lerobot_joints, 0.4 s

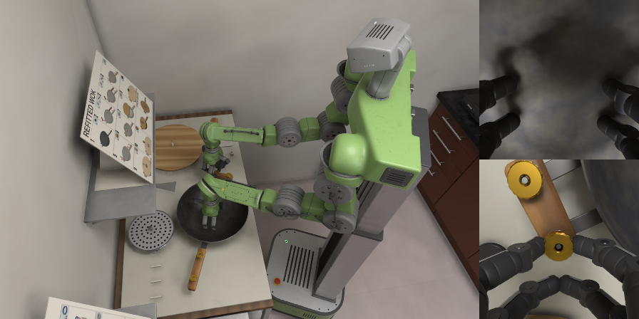R joints -19 9 58 31 42 -121 -11, 553 -32 103, 0 0 -100, 30 95 0, 18, tips 18 -17 147, 18 17 147, -18 6 143, -18 -6 143. L joints -4 -20 84 19 31 -101 133, 491 166 30, 0 0 -100, 13 -99 0, 70, tips 18 43 147, 18 -43 147, -18 -43 147, -18 43 146. Torso joints 779. Base. Camera 200 825 1327, 16 -61 -78, -96 -29 2
{"right_j1.pos": -19.3, "right_j2.pos": 8.6, "right_j3.pos": 58.4, "right_j4.pos": 31.0, "right_j5.pos": 41.8, "right_j6.pos": -121.5, "right_j7.pos": -11.2, "right_grip.pos": 14, "right_thumb_x.pos": 18.1, "right_thumb_y.pos": -16.7, "right_thumb_z.pos": 146.5, "right_index_x.pos": 18.4, "right_index_y.pos": 16.8, "right_index_z.pos": 146.6, "right_middle_x.pos": -18.4, "right_middle_y.pos": 5.5, "right_middle_z.pos": 143.1, "right_ring_x.pos": -18.4, "right_ring_y.pos": -5.9, "right_ring_z.pos": 143.0, "left_j1.pos": -4.3, "left_j2.pos": -19.5, "left_j3.pos": 84.4, "left_j4.pos": 19.3, "left_j5.pos": 31.3, "left_j6.pos": -101.2, "left_j7.pos": 133.1, "left_grip.pos": 56, "left_thumb_x.pos": 18.3, "left_thumb_y.pos": 43.2, "left_thumb_z.pos": 146.8, "left_index_x.pos": 18.4, "left_index_y.pos": -42.9, "left_index_z.pos": 146.6, "left_middle_x.pos": -18.4, "left_middle_y.pos": -42.9, "left_middle_z.pos": 146.5, "left_ring_x.pos": -18.4, "left_ring_y.pos": 43.1, "left_ring_z.pos": 146.4, "t1.pos": 779.4, "forward.pos": 0.0, "left.pos": 0.0, "turn_left.pos": 0.0}

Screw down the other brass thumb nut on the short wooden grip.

{"right_j1.pos": -18.6, "right_j2.pos": 3.3, "right_j3.pos": 68.9, "right_j4.pos": 23.4, "right_j5.pos": 39.6, "right_j6.pos": -117.9, "right_j7.pos": 41.6, "right_grip.pos": 2, "right_thumb_x.pos": 18.2, "right_thumb_y.pos": -1.9, "right_thumb_z.pos": 140.5, "right_index_x.pos": 18.4, "right_index_y.pos": -5.0, "right_index_z.pos": 137.6, "right_middle_x.pos": -18.4, "right_middle_y.pos": -3.7, "right_middle_z.pos": 138.0, "right_ring_x.pos": -18.4, "right_ring_y.pos": 3.3, "right_ring_z.pos": 137.9, "left_j1.pos": -4.3, "left_j2.pos": -19.5, "left_j3.pos": 82.8, "left_j4.pos": 19.4, "left_j5.pos": 30.4, "left_j6.pos": -99.4, "left_j7.pos": 132.3, "left_grip.pos": 55, "left_thumb_x.pos": 18.3, "left_thumb_y.pos": 43.1, "left_thumb_z.pos": 146.8, "left_index_x.pos": 18.4, "left_index_y.pos": -42.8, "left_index_z.pos": 147.0, "left_middle_x.pos": -18.4, "left_middle_y.pos": -47.9, "left_middle_z.pos": 147.5, "left_ring_x.pos": -18.4, "left_ring_y.pos": 45.2, "left_ring_z.pos": 148.5, "t1.pos": 778.6, "forward.pos": 0.0, "left.pos": -0.1, "turn_left.pos": 0.0}
